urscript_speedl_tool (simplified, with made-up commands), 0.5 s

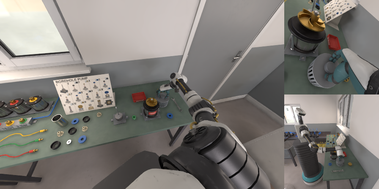R 187 626 595, 0 100 0, -96 0 28, 49, tips 16 14 124, 24 78 126, 6 79 125, -10 42 60, -22 40 55. Base. Head -35 45. Camera 716, 0 71 70, 100 0 0

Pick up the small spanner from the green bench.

speedl(in_tool([0.000, -0.001, -0.070, 0.00, 0.00, 0.00]), a=5)
rq_move(126)
set_thumb([0.000, 0.003, 0.000])
set_index([0.000, 0.000, 0.000])
set_middle([0.000, 0.000, 0.000])
set_ring([0.000, 0.000, 0.002])
set_little([-0.001, 0.000, 0.002])
set_base([0.000, 0.000, 0.000])
set_head([0.00, 0.00])
